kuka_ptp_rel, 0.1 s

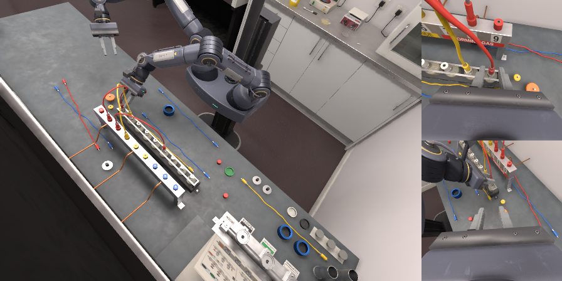R joints 75 38 68 77 -9 73 -82, 495 -384 245, 32 64 -70, 90 -44 0, 32. L joints -43 71 8 66 -79 53 97, 582 -197 120, 71 5 -70, 7 -100 0, 30. Torso joints 521. Base. Camera 904 463 956, -49 -24 -84, -67 72 18

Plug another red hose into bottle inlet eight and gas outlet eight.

L: GRIP(32.3)
